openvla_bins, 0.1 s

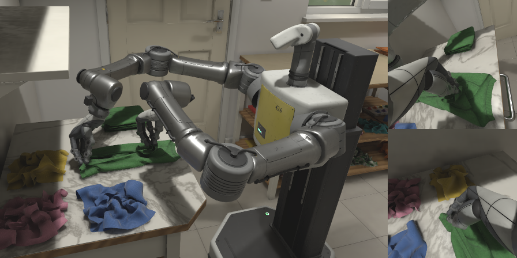R -339 98 1053, 15 98 -11, -89 18 42, 0, tips 18 46 133, 24 60 135, 7 61 135, -11 56 131. L -141 39 1149, -4 88 48, 82 30 -49, 0, tips 17 -43 136, 25 -56 136, 6 -55 135, -11 -51 132. Base. Camera 1457, 5 -87 -49

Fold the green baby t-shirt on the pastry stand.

129 129 126 133 128 130 0 128 128 128 128 128 128 128 128 128 128 128 128 129 129 122 128 126 128 0 128 128 128 128 128 128 128 128 128 128 128 128 128 128 128
